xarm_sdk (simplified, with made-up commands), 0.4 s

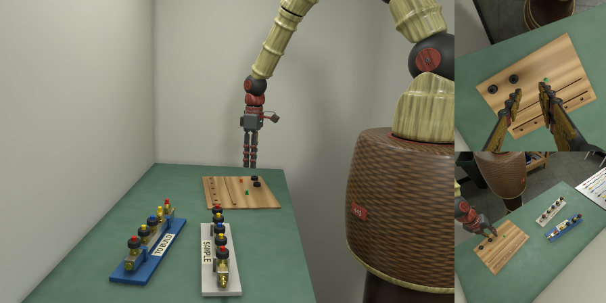R 308 -518 961, 0 1 -100, 59 81 1, 37. Base. Camera 771 769 1333, -27 -93 -24, -96 27 3
arm.set_servo_cartesian([307.7, -518.4, 961.2, 179.3, -0.3, 143.8])
arm.set_gripper_position(239)
base.move(0.0, 0.0, 0.0)

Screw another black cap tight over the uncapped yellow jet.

arm.set_servo_cartesian([270.1, -554.2, 911.2, 179.7, -0.2, 166.6])
base.move(0.0, -0.2, 0.0)
